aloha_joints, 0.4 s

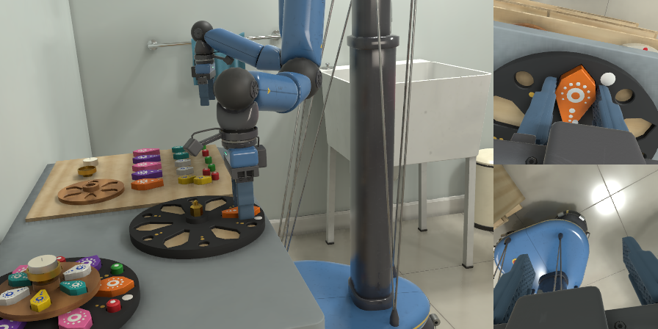R joints 20 -7 120 0 -114 -10, 362 -318 879, 0 0 -100, -17 -99 0, 94. L joints 63 8 95 0 -103 126, 266 575 831, 0 0 -100, -15 99 0, 40. Torso joints 710. Base. Camera 267 1516 1207, -1 -95 -30, -100 3 -6
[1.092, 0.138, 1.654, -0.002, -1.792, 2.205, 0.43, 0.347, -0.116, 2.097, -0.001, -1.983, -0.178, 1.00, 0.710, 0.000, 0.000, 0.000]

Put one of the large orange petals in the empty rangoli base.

[1.091, 0.138, 1.650, -0.003, -1.787, 2.206, 0.57, 0.346, -0.116, 2.097, -0.002, -1.983, -0.177, 1.00, 0.710, 0.000, 0.000, 0.000]
